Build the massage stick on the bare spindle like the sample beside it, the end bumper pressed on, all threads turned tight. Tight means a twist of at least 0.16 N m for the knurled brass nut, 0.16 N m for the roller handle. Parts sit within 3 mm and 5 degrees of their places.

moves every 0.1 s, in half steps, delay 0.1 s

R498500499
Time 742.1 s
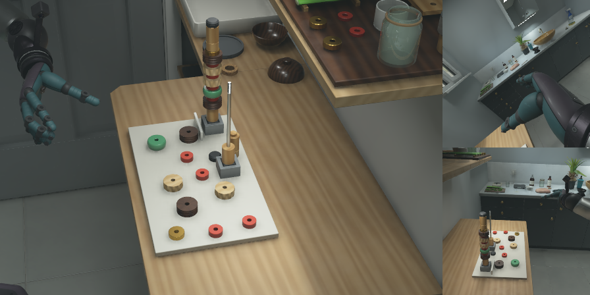C539 R439693510581528449450490414096t515488623i521606624m504606625r487607622l472604602e356687629

B505501500
B517505500
R502500497 B531509500
B539511500
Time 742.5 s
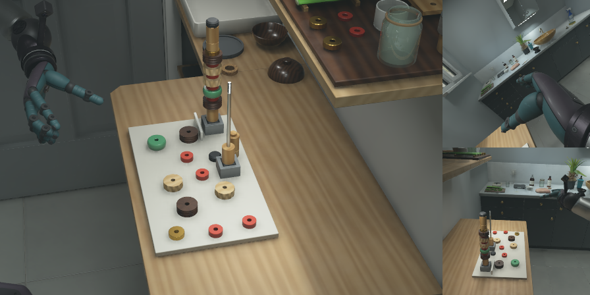C539 R445692511581528449450490414096t515488623i521606624m504606625r487607622l472604602e363687630

R507502497 B535509500
B521505500
hold
hold
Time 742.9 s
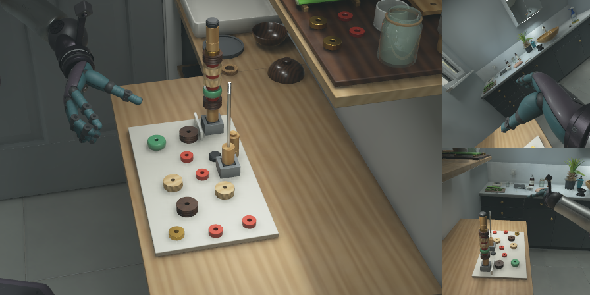C539 R457693512581528449449490414096t515488623i521606624m504606625r487607622l472604602e374687631

hold
hold
hold
hold
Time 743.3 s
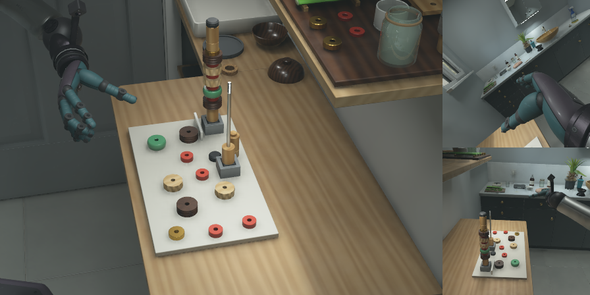C539 R456693512581528449450490414096t515488623i521606624m504606625r487607622l472604602e373687631

hold
hold
Rm500499500
Ri498500500m500485500r500492501l500499501
Ri496500500m500453485r500462496l502480507
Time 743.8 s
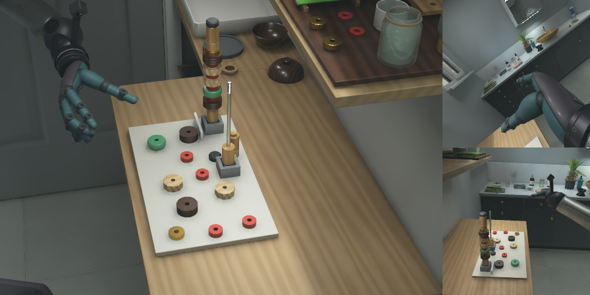C539 R456693512581528449450490414096t515488623i521606624m504602625r487605622l472604602e373687631

Ri495500500m501446465r502438471l505448498
Rm502461454r503448450l507439471
Ri498500500m502484466r503476452l505461452
Rm501495484l502488465
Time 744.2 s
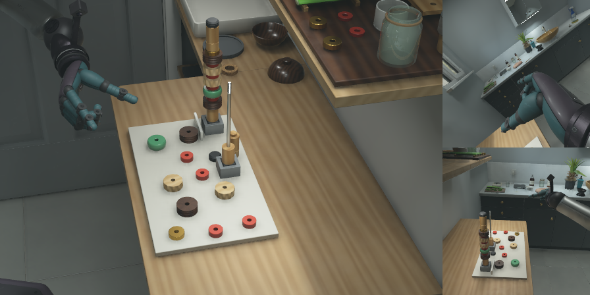C539 R456693512581528449450490414072t515488623i516604624m505546584r490540582l478542587e373687631

Rl500501484
hold
R499502497m500500499l500501497
R502508497502498504500
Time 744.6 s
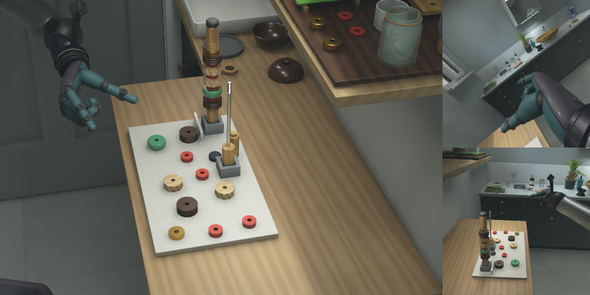C539 R456693512581528449450490414072t515488623i515606624m506543575r490540566l478539561e373687631

R506522495504496508500
R511542495507492514500
R515562496510488521500
R517580500514482526500e536432490
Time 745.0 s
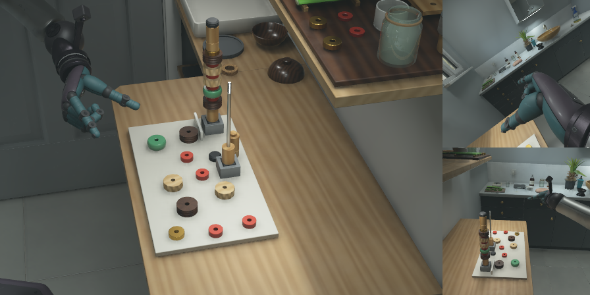C539 R457697512581534452453489413072t515488623i515606624m506543574r490540566l478539560e375684631

R520594506516478530500e543414486
R521602519517472531500e545400480
R522606535519468530500
R521602551519466525500
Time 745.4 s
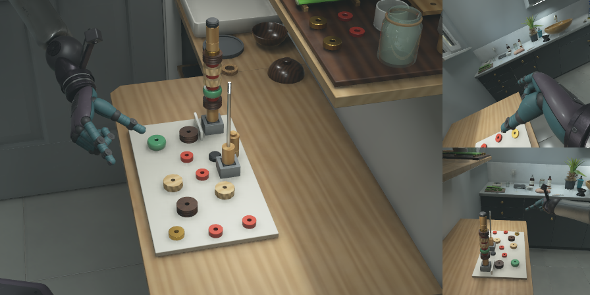C539 R462716515579553469468491406072t515488623i515606624m506543574r490540566l478539560e384667628

R523590566520464521500e550366447
R522574581519462515500e547362435
R525552592516462508500e542362424
R526528597512464501500e533368416
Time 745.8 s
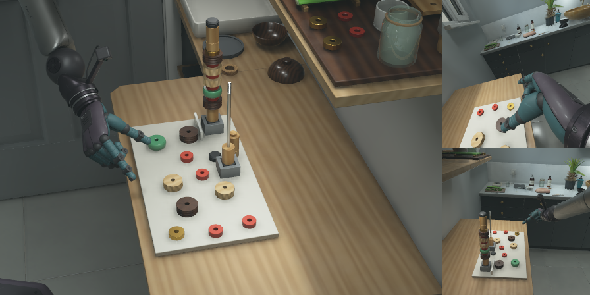C539 R466730528577563491489499401072t515488623i515606624m506543574r490540566l478539560e391646619

R526504597509466497500e524376412
R523484593505470493500e515388411
R520468584502476489500e508400414
R517458575501480488500e502414419
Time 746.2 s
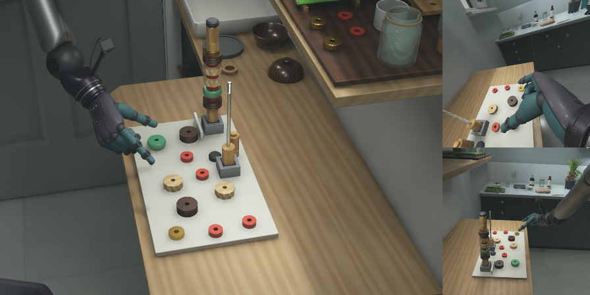C539 R470730544579561507507502400072t515488623i515606624m506543574r490540566l478539560e395627605

R514452561499484487500e496428427
R511454548498488489500e493444439
R508460534498492492500e493458454
R504472522499496494500e495472468
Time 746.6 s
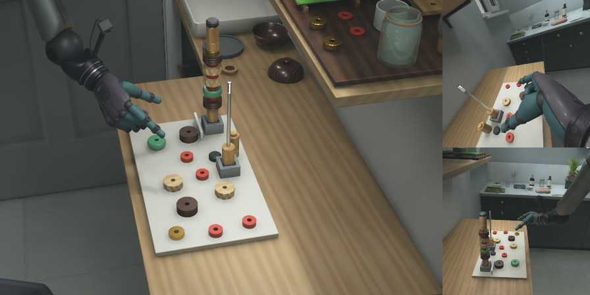C539 R472723553582556512514501401072t515488623i515606624m506543574r490540566l478539560e394618596

R502484511
R499492504
hold
hold
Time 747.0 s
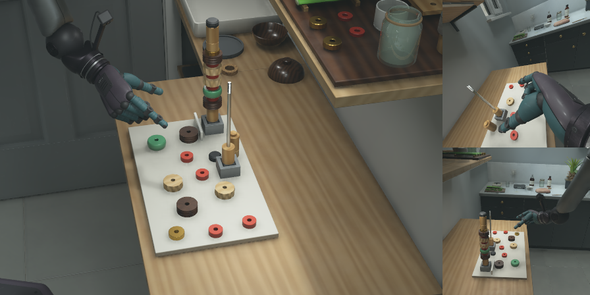C539 R473720555583555512515500401072t515488623i515606624m506543574r490540566l478539560e393614592

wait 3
R495498497
hold
R495498497
hold
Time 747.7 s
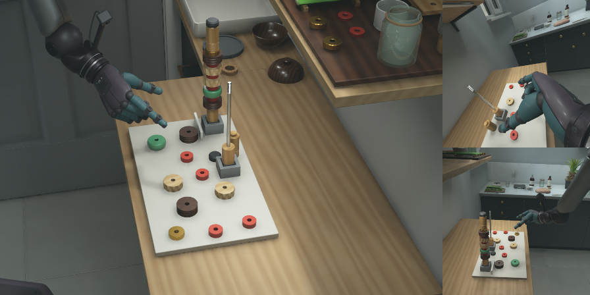C539 R473720555583555513515500401072t515488623i515606624m506543574r490540566l478539560e393614592

hold
R498510492t500502501i500498501
R500524486t500512502i500489502
R504544469499506504500t500512501i500488501
R510562454499512512500t500512501i500490500
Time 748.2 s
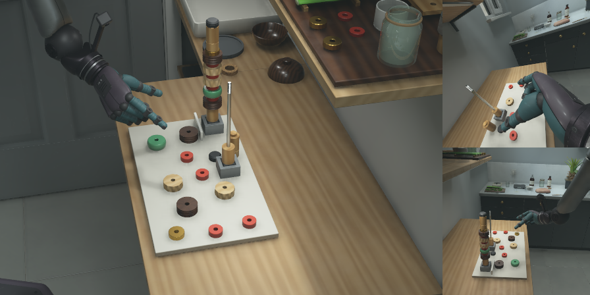C539 R473722554583555513515500401061t515494624i515597626m506543574r490540566l478539560e396617593

R513580434498520521500i500494499
R520592421498524528500i500491499
R519596419500528529500t500503498i500491500
R521590423500528529500t500507499i500496500
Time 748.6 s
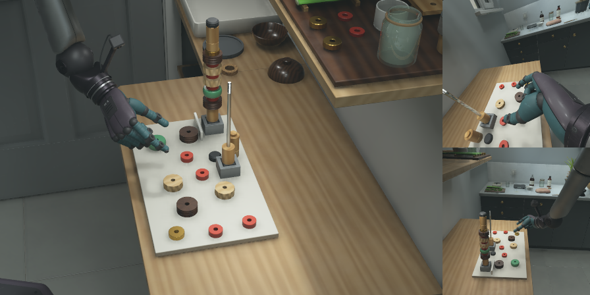C539 R475736543577564503504500400046t515504625i515585625m506543574r490540566l478539560e408627594

R522582433500524524500t500502500i500499500e564566495
R521572444501520520500t500514500i501483498m500500499r500501498l501500499
R519562457502514516500t500504500i500498500m500501500r500501500l501500500
R519552469502510511500m500500501
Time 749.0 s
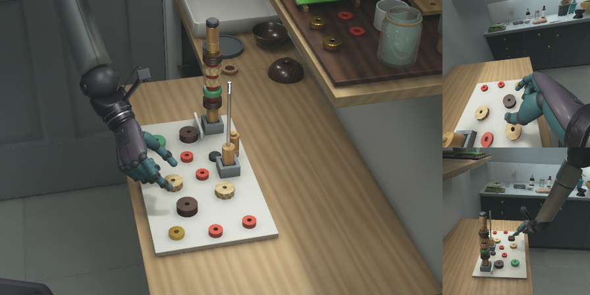C539 R479748533568573494492500400036t515510625i516578625m506544574r490540566l479539560e416635593

R516538480m500500501
R512526489
R506514495
hold
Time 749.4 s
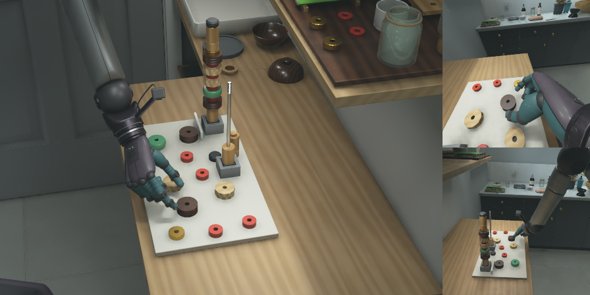C539 R482756529564576492487500401035t515512625i515581626m506544575r490541566l479539560e422641590

hold
hold
hold
R507508497
R512518496
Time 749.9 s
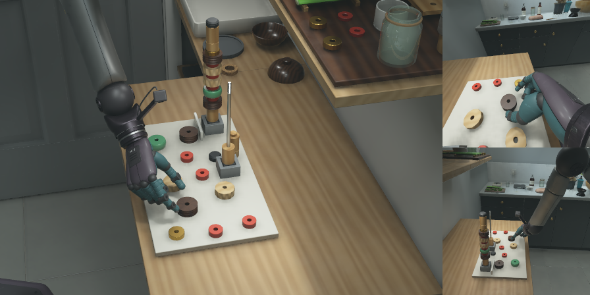C539 R482757529564576492487500401035t515512625i515581626m506544575r490541566l479539560e423641590

R517524497
R517526497
R512522496
R511520495
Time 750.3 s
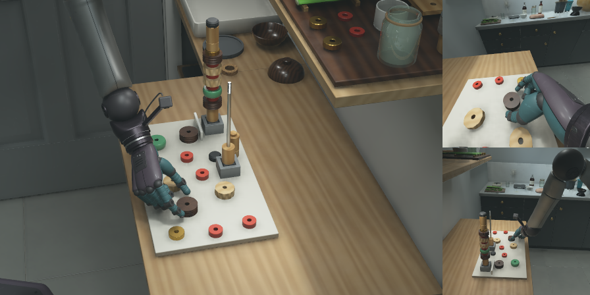C539 R485761529564576492487500401035t515512625i515581626m506544575r490541566l479539560e425645590

R505514496
R501510498
hold
R498504499t499500500
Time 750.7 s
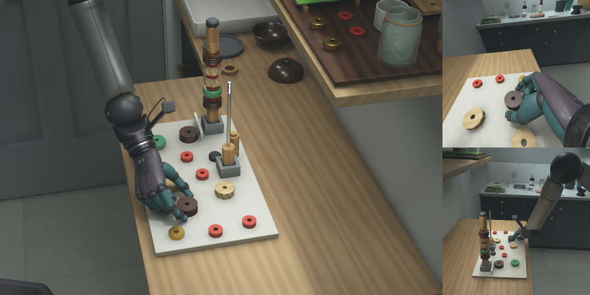C539 R486763528564576492487500401035t516512625i516581626m506544575r490541566l479539560e427648589

Ri499501500
hold
Rt498501500
hold
R498502499t499505500i500495500
R498498499
R498496499
Rt499505500i500495500
Ri499495500
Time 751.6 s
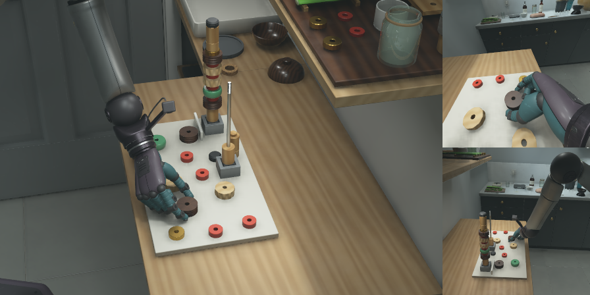C539 R486763528564576492487500401030t516515625i516577626m506544575r490541566l479539560e427648589

Rt499504500i499495500
Rt499500500i500497500
Rt500506499i501494499m500500499r500500499l500500499
R498492499t501512498i502488498m500500497r500500497l500500497
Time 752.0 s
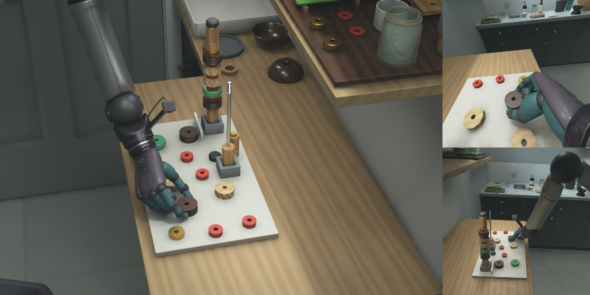C539 R486763528564576492487500401026t515518625i515573626m506544575r490541566l479539560e426647589

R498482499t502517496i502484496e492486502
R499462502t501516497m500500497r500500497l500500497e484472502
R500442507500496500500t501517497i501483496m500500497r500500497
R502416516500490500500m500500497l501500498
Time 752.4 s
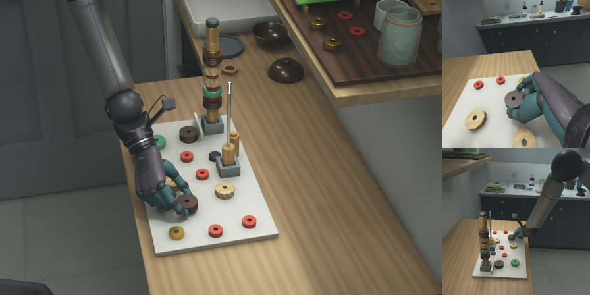C539 R486759529564576492487500401023t515520624i516571625m506544571r491540563l479540556e424643589

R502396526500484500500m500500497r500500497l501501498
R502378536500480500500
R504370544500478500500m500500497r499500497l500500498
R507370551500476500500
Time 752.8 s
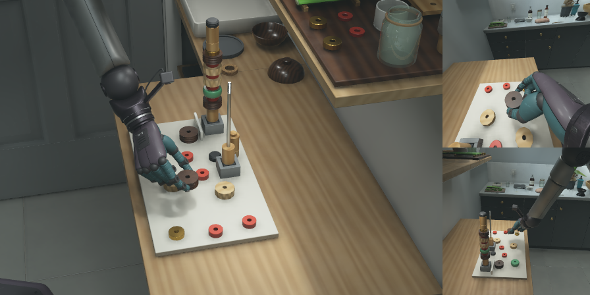C539 R487742534564576498496500400013t516526624i515564624m506544567r491540560l479540554e414626586

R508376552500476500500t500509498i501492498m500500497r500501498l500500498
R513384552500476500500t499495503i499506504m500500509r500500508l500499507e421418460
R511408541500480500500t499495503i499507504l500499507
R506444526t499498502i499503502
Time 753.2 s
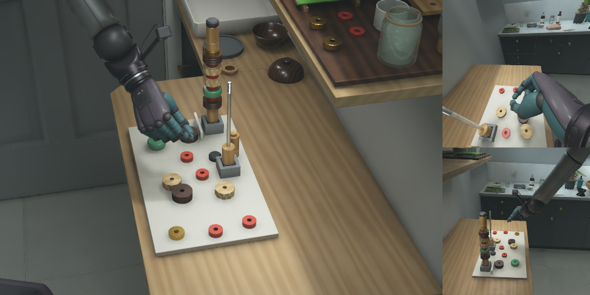C539 R489724541564577505508500400000t516536622i517556623m506543567r490540560l479540554e404614581

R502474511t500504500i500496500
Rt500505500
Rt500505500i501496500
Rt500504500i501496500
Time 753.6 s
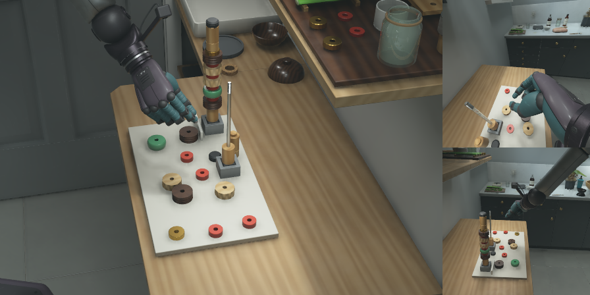C539 R490717545564577509513500401000t515536624i516557625m506544574r490540566l479539559e399610578

Rt500504500i501496500
R494500498t500490500i499508500
R482502498t500477500i498523500
R471510497500504500500t500469500i498532500
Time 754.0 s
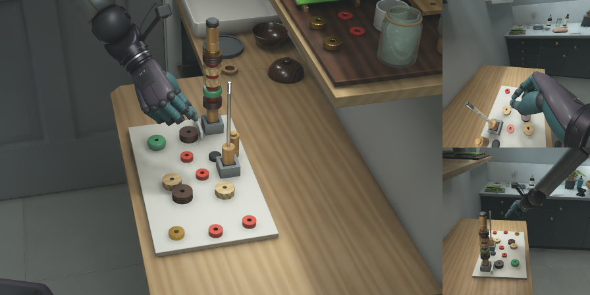C539 R490717545564577509513500401000t515538624i517555626m506544575r490540566l479539559e399610578

R456528497499516504500t500477500
R452548496500528507500
R458566498500538510500
R469576496501542513500
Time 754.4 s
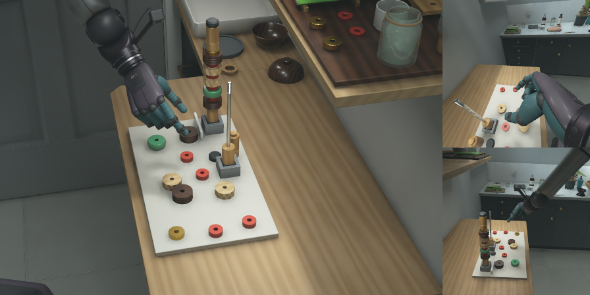C539 R484721545563578504506500400042t515508625i515586626m506544575r490540566l479539559e399610580

R479580495503546514500
R486580495503546514500
R491580496503546514500
R495580494503546514500e572568498
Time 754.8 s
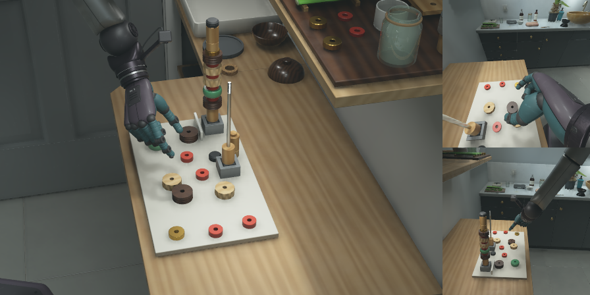C539 R480734544557582490481500402044t515506625i515587626m506544575r490540566l479539559e409618582

R498580492505544513500e569570494
R501576491505540511500
R506566492504530508500
R506554492504522505500
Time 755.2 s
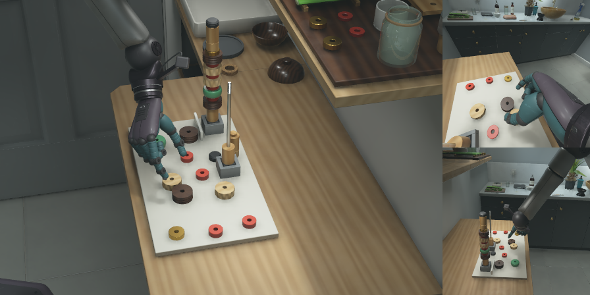C539 R480747542546586478457500410044t515506625i515587626m506544575r490540566l479539559e420629581

R506540492
R505526493
hold
hold
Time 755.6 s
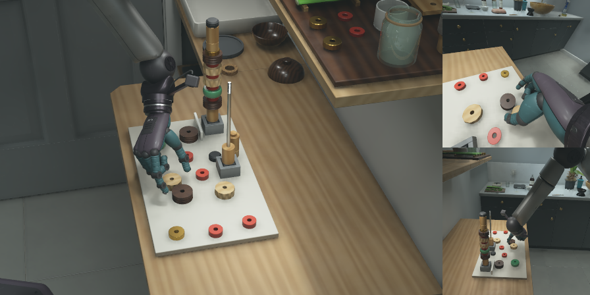C539 R481756541542587475449500414044t515506625i515587626m506544575r490540566l479539559e426637580

R499500497
hold
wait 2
R506516492t499505500i500496500
R513532485
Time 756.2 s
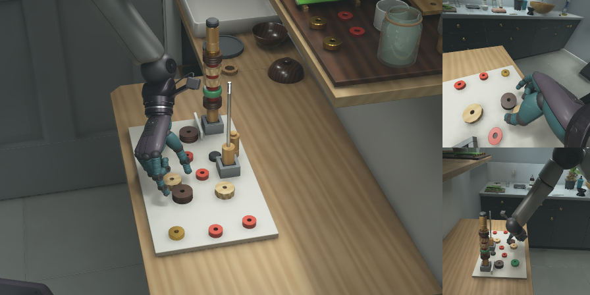C539 R481757541542587475449500414043t515507625i515586626m506544575r490540566l479539559e427638580

R514538483t500504500i500496500
R512530486t500504500i500496500
R506518492i500495500
R501508496t500503500i500495500
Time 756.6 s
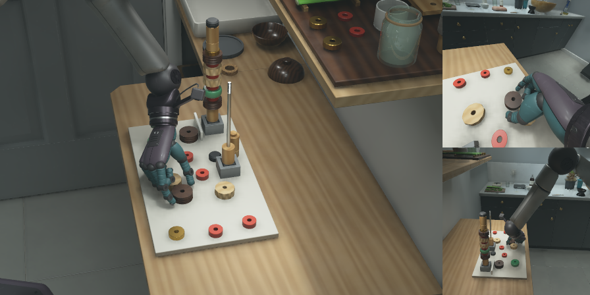C539 R484762539542587475449500414034t514513625i515580626m506544575r490540566l479539559e430643579

Rt500503500i500495500
Rt500504500i500494500
Ri500494500
Rt500504500i500494500
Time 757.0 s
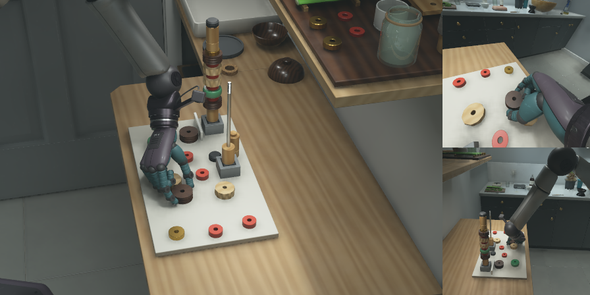C539 R484763539542587475449500414028t514516625i515574626m506544575r490540566l479539559e430643579

Rt500504500i500494500
R498496499t501503499i501496499
R498486499t501509499i501491498m500500498r500500498l500500499
R498474499t501515497i502486496m500500497r500500497l501500497
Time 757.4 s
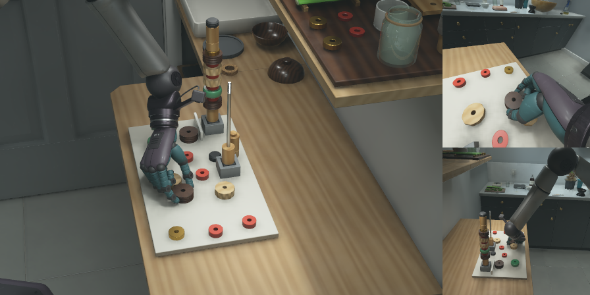C539 R484762539542587475449500414025t515517624i515571626m506544574r490540566l479539559e430643579

R499450502500492500500t501517497i502485496m500500497r500500497e478462500
R499428504500484500500t501517497i502484496m500500497r500500497l501501497e467442499
R502404511500472500500m500500497r500500497e449420497
R506386516500462500500m500500497r500500497l500500498e436406490
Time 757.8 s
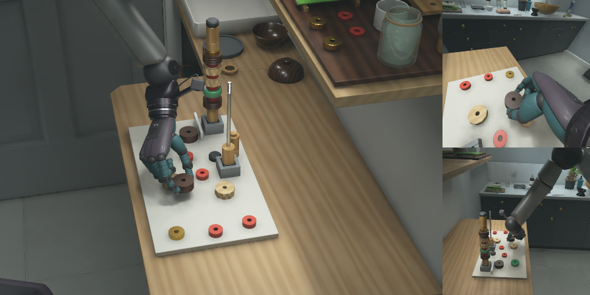C539 R484752540544587478456500410024t515518624i515570625m507544570r490540562l479540556e425634578

R508378520500456500500m500500497r500500497l500500498e426402484
R511378522500452500500e421404478
R512380525500450500500m500500497r500501497l500501498e420410472
R514384526500450500500e420418465
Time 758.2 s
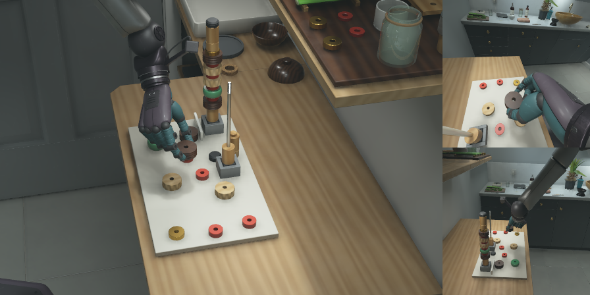C539 R486735543547587489477500403024t515518624i515570625m507544567r490540559l479540554e416621576

R517388528500452500500m500500497l500501498
R520396528500456500500m500501498r500501499
R524404526500462500500
R526416522500468500500
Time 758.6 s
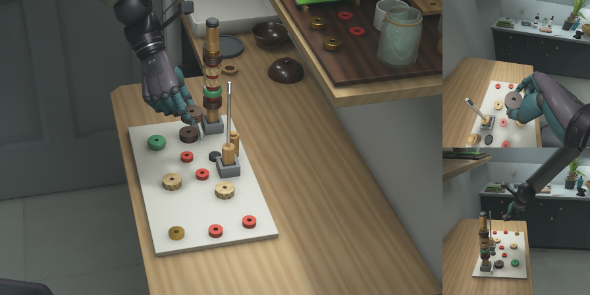C539 R490715549548588503506500400024t515518624i515570625m507545563r490542557l478541551e401607568

R528428519498474499500m500500499r499501499
R529442518498478499500
R530456513501484498500
R529466510501490498500
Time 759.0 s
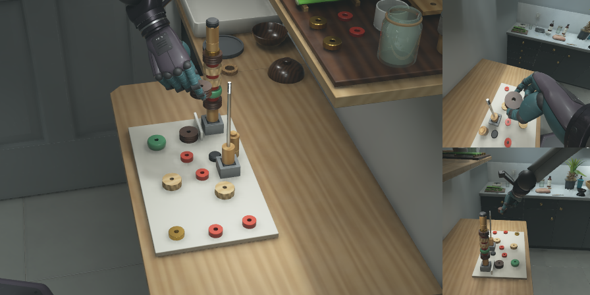C539 R494705552547588509519500402024t515518624i515570625m507545563r490542556l478541551e397604564

R523478509
R518486505
hold
hold
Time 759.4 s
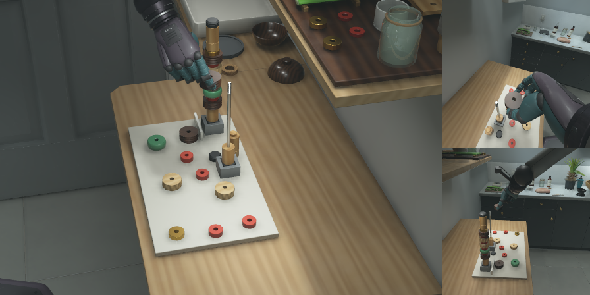C539 R499702554547587510522500402024t515518624i515570625m507545563r490542556l478541551e397603563

hold
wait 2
R514498507
R528498516
R539498524
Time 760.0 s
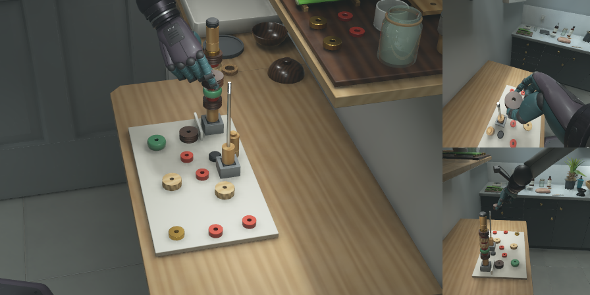C539 R501702555548587510521500402024t515518624i515570625m507545563r490542556l478541551e399604563

R539500524
R531502519
R521502512
R513506506e514512512
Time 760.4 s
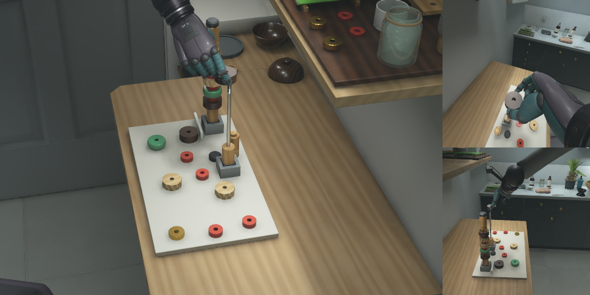C539 R506702559547587510521500402024t515518624i515570625m507545563r490542556l478541551e402607565

R506506502e509508511
R502508501
R498508499
R498508499
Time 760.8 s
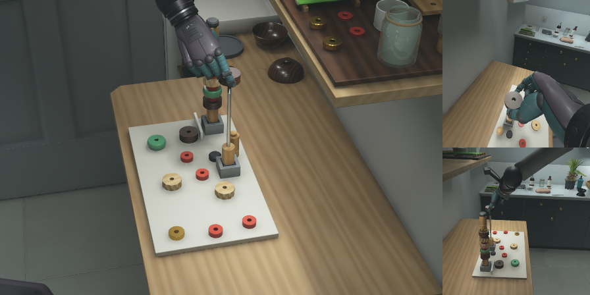C539 R508704559548587510522500402024t515518624i515570625m507545563r490542556l478541551e404608566

R497508498
R497508498
R497508498
hold
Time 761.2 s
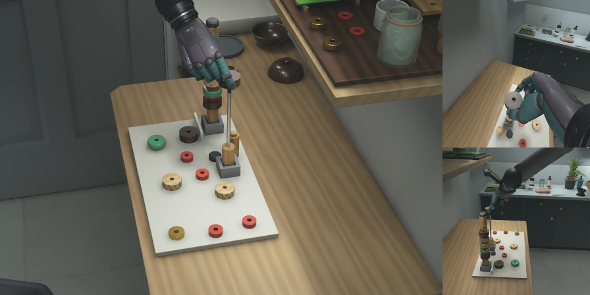C539 R508705559548587510522500402024t515518624i515570625m507545563r490542556l478541551e405609567

hold
hold
hold
R497512498
R498528499
